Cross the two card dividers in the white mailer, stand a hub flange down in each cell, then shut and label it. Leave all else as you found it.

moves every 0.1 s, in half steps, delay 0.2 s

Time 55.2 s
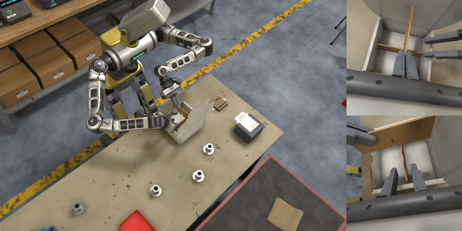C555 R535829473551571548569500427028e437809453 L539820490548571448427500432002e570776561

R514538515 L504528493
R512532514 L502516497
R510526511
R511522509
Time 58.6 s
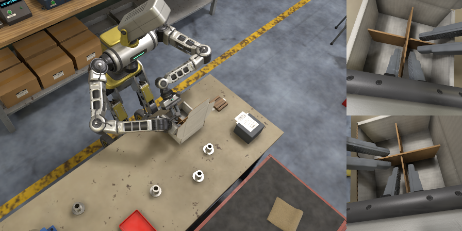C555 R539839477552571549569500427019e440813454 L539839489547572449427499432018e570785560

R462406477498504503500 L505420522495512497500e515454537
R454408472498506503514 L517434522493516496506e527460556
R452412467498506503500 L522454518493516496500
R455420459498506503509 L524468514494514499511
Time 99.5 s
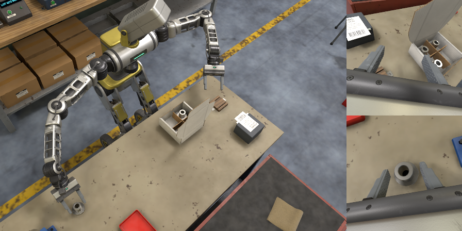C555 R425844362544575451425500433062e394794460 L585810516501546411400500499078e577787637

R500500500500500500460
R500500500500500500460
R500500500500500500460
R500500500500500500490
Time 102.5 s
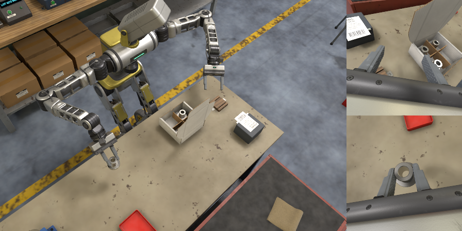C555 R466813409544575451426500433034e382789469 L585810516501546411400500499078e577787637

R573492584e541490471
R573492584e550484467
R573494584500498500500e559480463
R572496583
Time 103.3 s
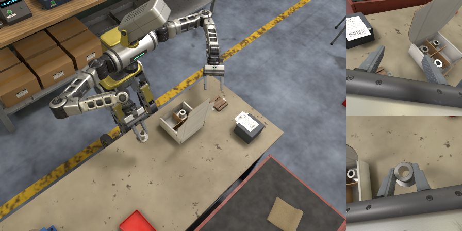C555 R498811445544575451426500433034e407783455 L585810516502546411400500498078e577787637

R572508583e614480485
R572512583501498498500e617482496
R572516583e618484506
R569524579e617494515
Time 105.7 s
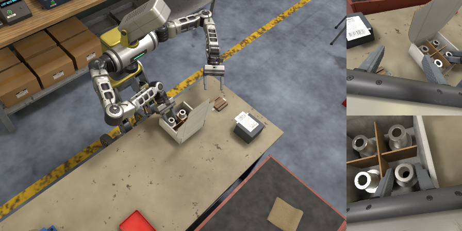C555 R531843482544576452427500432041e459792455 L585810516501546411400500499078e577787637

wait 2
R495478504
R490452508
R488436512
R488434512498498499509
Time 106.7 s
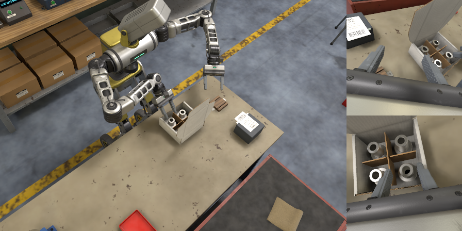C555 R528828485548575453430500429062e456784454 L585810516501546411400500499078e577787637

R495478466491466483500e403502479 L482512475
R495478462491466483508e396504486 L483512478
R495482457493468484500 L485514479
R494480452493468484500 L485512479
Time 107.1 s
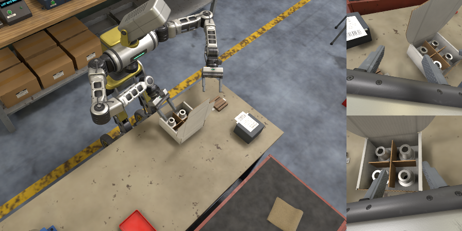C555 R527823480565566462447503415079e437785450 L582812512501546411400500499078e579787633

R493480446491468483500 L484508476
R493484442491466483500 L484512476
R494490436493466484500 L486512477
R494492433493470484500 L485512479
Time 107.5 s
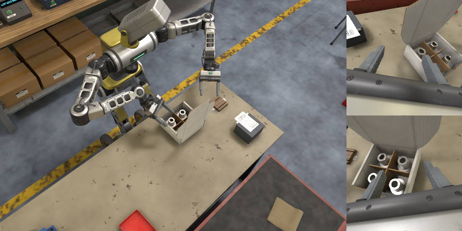C555 R526819469579556476469503405079e415788452 L579814507501546411400500499078e581788628

R495492443494476487500 L485510479
R497494458496482491500e476494509 L485510479
R499496478e488490504 L491506488
R500500493499498497500 L496502495499500502500
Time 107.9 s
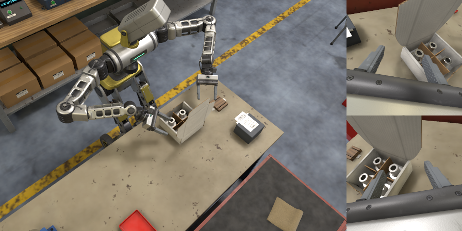C555 R525818457587548489487501401079e405789455 L576816503501546411400500499078e582788624

R502500501498500499500
hold
hold
R520500498 L502500480
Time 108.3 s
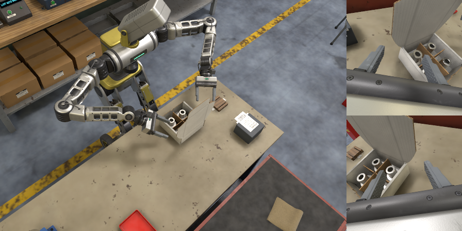C555 R524817454589545492491500400079e404788456 L575817501501545411400500499078e582788622

R542500497 L501500459
R554502495 L503502445e511494443
R554502495 L501502444
R547500496 L501500452
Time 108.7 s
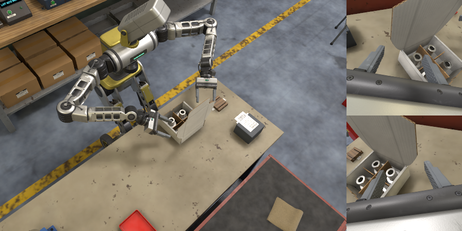C555 R530817454589546492491500400079e411787453 L575817496501545411400499499078e584788615

R540500496 L501500463
R523498497 L501498479
L500500493
hold
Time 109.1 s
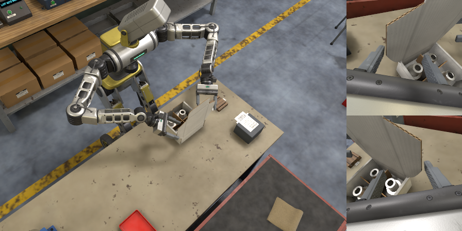C555 R540817453589546492491500400079e420787451 L575817486501545411400500499078e585788606

R499500502500500500460 L500500500500500500460
R500500500500500500460 L500500500500500500460
R500500500500500500460 L500500500500500500460
R505500508500498500472 L492498498500502500471
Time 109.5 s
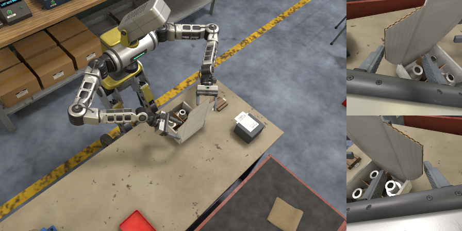C555 R540817452589546491490500400048e419787451 L575817486502546411400500498056e585788607

R502502504
L497500498
R500502500500500500540 L497500498500500500540
R500502500500500500540 L497500498500500500540
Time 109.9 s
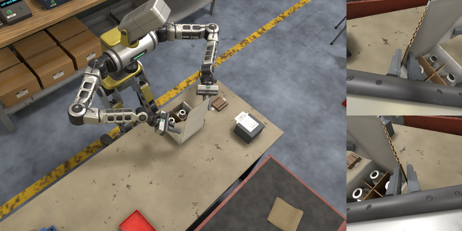C555 R540817453589546492491500400012e419787451 L575817486502546411400500498013e585788606

R500500500500500500540 L498500499500500500537
R500498500500500500519
hold
hold
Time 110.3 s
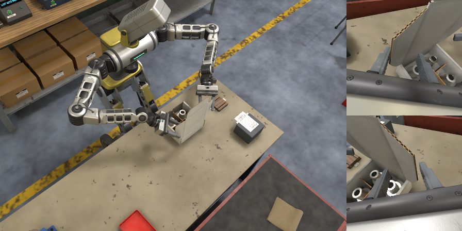C555 R540818453589546492491500400060e419787451 L575817486501546411400500498053e585788606

hold
R500500500
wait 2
R505502499498490499500 L502502497498510499500
R510504495498478499500 L503502490497520498500
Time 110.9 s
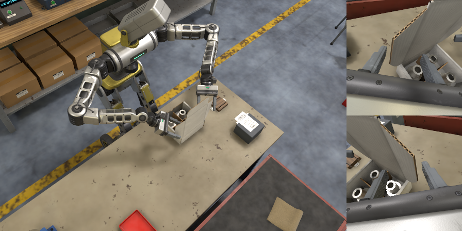C555 R540817453589546492491500400070e419787451 L575817486501546411400500498070e585788606

R515502490498474499500 L507502485498524499500
R515498490498474499500 L508500484499524497500
R516498493498472499500 L506500483501528498500
R519500495500468500500 L502500480500534500500
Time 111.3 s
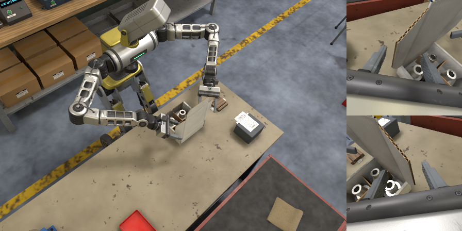C555 R542818452589545505506499400070e422786451 L576818484490545411401501512070e585787604

R522500499500464500500 L499498478500538500500
R522498502500462500500 L497498477498538499500
R523498505498460499500 L495498478498538499500
R524500507498460499500 L492500479500538500500
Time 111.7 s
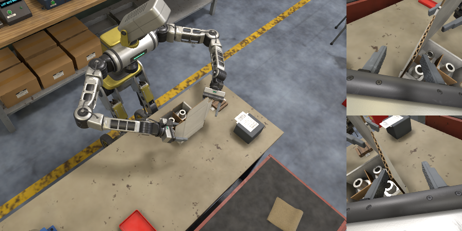C555 R546818451585545526529499404070e430794450 L577817480469545417407501536070e584796596

R519500511500466500500 L487500483500534500500
R506500520500482500500 L481500496498520499500
R498502531 L471502506
R494504541 L460504509
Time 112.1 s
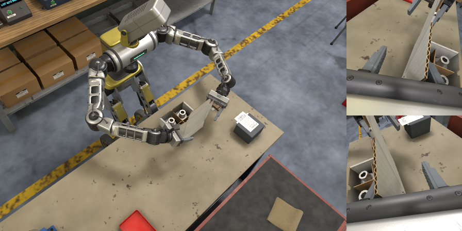C555 R550817452576545547553499415070e440798451 L575817476448544427418501558070e582799585

R500504547499500502500 L454506503
R508506549 L450506493
R514506546497500501497 L453508486502498497497
R517506541493502496500 L456506483497498493500
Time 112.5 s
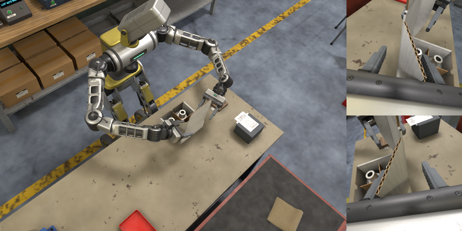C555 R549817459576544548554499416070e438798451 L568817478448544427419502559070e583799588

R515506537487502490496 L463506487490500489496
R501506529482500484500 L466508498483502482500
R489508522476500478496 L473510510478500475496
R484510518473500475500 L478512517474498473500
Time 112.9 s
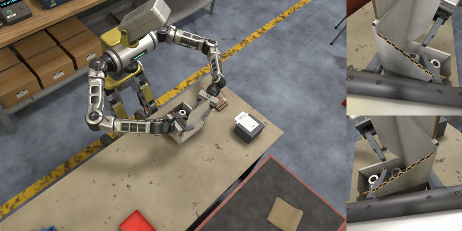C555 R552818467578544545553493416063e438798451 L560818475450543425419507558064e583800588

R485510517473500475500 L479512515473500475497
R486512515473500475500 L482512515473500475500
R486514515473502475500 L482514515474500473500
R487516513475502476500 L482516515474500473500
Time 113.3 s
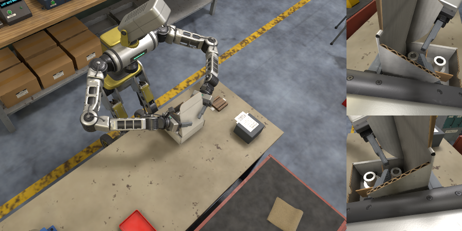C555 R549820472585536537549465420059e429801451 L556820478458536417423534554058e584804596

R487516513475500476497e477512503 L482516515473500475500e498512527
R488516512476500478500e481516505 L485516514476500478500
R489514510478500482500e482520506 L488516512477500479500
R491512507483500485500e487520506 L492512509483498482500
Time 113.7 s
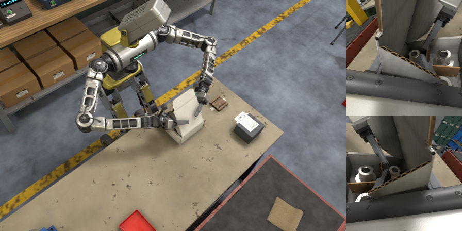C555 R546823475591527531541442429057e424805452 L553823481463527411432557545057e583807602

R495508504488500488500 L494510506488498488500
R497506501494502494500 L495504504494500494500
L498502503
R501500498500500500500
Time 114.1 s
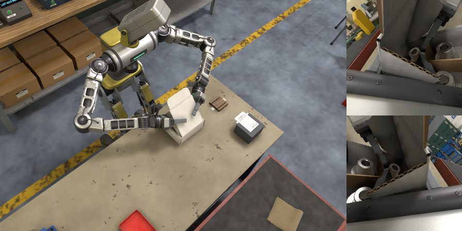C555 R545825476594521528534431436056e422809453 L552825482466521408438569538058e582810604

hold
hold
R476494493
R451490484500500500503
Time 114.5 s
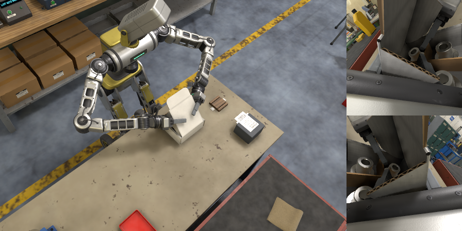C555 R545825476594520528534431436056e422809453 L551825483466520408439569538057e582811604

R429486478
R419482475
R418480474
R424482475500500500500
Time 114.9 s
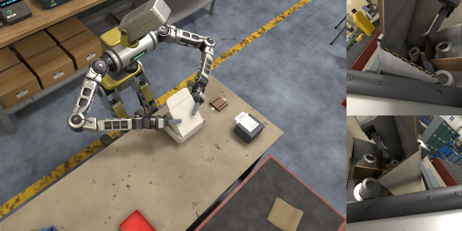C555 R534823473594521528534431436059e407809457 L552825483466521408439569538057e582810604

R448478473500502504500 L502500508
R479474473500502512500 L504498516
R511464469500502523500 L508496521
R533458464498504534500e555478470 L508496521
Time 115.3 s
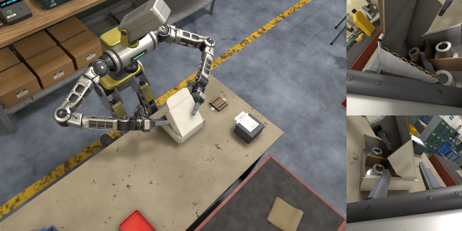C555 R520818467594523527535431436059e397804460 L552825484466521408439569538058e582811606

R543452467498506538500 L508496521
R543450484500508539492 L506496520
R539448512498510538500 L505496515
R536448541498508538492
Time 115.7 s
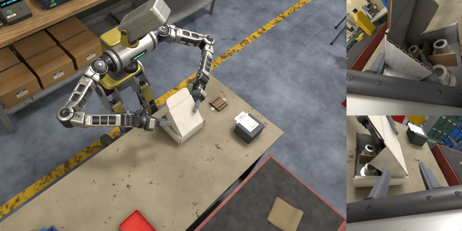C555 R527809461586545524549441436057e411799453 L553824488466521408439569538057e582811611

R536446557498508538500
R535448566498508538496
R532462571500506535500
R527478572500506531500
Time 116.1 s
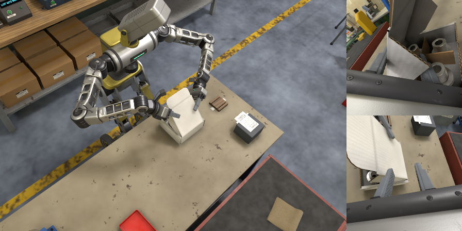C555 R535798469571568519560456433039e432786450 L554824489466521408439569538057e582811611

R518496560500504523500
R510506546499502513500
R504508524500502507500
hold
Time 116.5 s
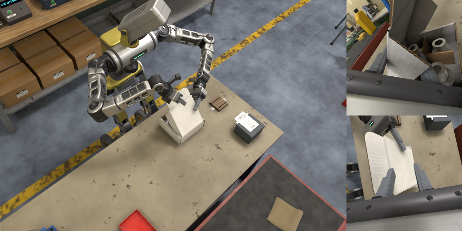C555 R540794483557581516565468431039e447778453 L554824489466520408439569538057e582811611

hold
hold
R493502508499498497500
R486508515498498496500
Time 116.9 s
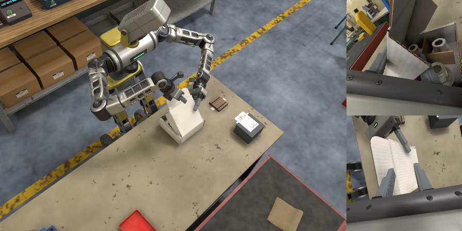C555 R540795485555582516565470430039e448778453 L554824489466520408439569538057e582811611

R481514519498500496500
R480522521497500498500
R481528519
R485534517498500499500e481506496
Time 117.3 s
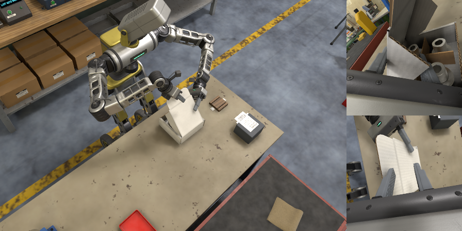C555 R537797488557581515564467431039e444779452 L554824489466521408439569538057e582811611

R491540511e488510497 L501498498
R498544503
R505546496
R512544488 L503496502
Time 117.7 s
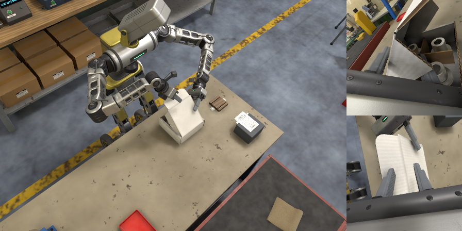C555 R535803491558580513564465432039e442781451 L553824489466521408439569538058e582811611

R514534485 L508494514
R515526483 L515490533500500500503
R510516487 L523486556
R506510494 L525486571
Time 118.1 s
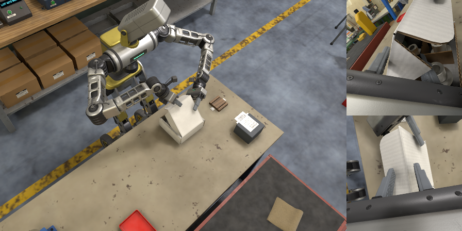C555 R536810489558580514564466432039e442785451 L554824490466520408439569538058e581811613

R501512498495500497500 L525488571
R496518502491500492500 L521488562
R492524505485502486500 L516492547
R490528508482502484500 L511494532
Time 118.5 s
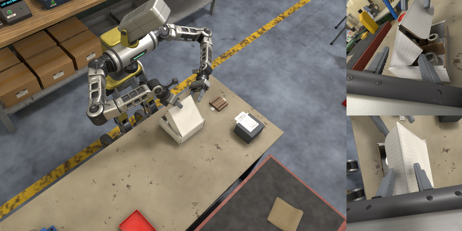C555 R537812489558580514565465432039e442786451 L559821504467520408439570537061e578810626

R490530508482500484500
R490530508483500482500 L502500504
R491532507483500482500
R491532507482500484500
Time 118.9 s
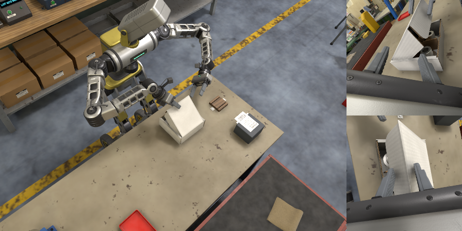C555 R535817491566575504560451437039e438788450 L562819511467520408439570538061e576809634

R492532505482500484500
R493532503482500484500
R495528501485502486500
R497522501489502491500
